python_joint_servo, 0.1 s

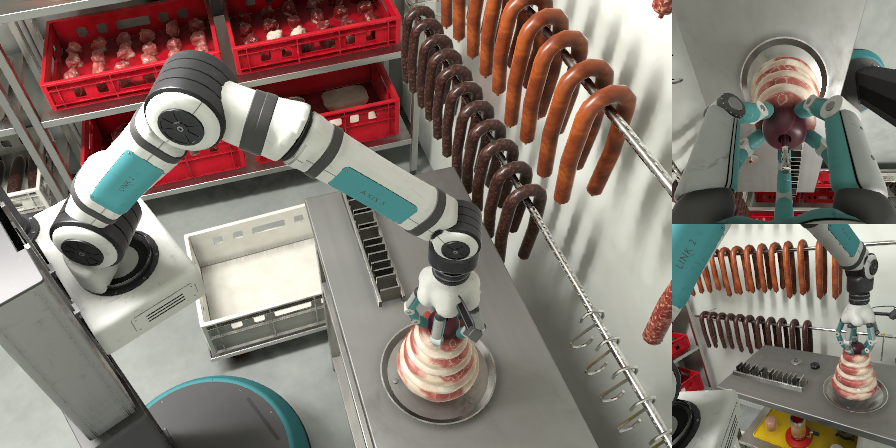R joints 47 34 93 0 53 -149, 455 -421 190, 0 0 -100, -22 98 0, 51, tips 0 -33 146, 32 -10 146, 20 27 146, -20 28 146, -30 -10 146. Torso joints 798. Base. Camera -6 -801 1163, 36 53 -77, 79 -61 -6
arm.servo_j([0.818, 0.596, 1.623, -0.001, 0.923, -2.609])
arm.gripper.move(0.051)
arm.move_thumb(0.000, -0.033, 0.146)
arm.move_index(0.032, -0.010, 0.146)
arm.move_middle(0.020, 0.027, 0.146)
arm.move_ring(-0.020, 0.028, 0.146)
arm.move_little(-0.030, -0.010, 0.146)
torso.move(0.798)
base.move(0.000, 0.000, 0.000)

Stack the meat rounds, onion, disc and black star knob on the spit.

arm.servo_j([0.818, 0.571, 1.615, -0.002, 0.956, -2.609])
arm.gripper.move(0.062)
arm.move_thumb(0.000, -0.040, 0.147)
arm.move_index(0.038, -0.013, 0.146)
arm.move_middle(0.023, 0.032, 0.146)
arm.move_ring(-0.024, 0.034, 0.146)
arm.move_little(-0.038, -0.013, 0.146)
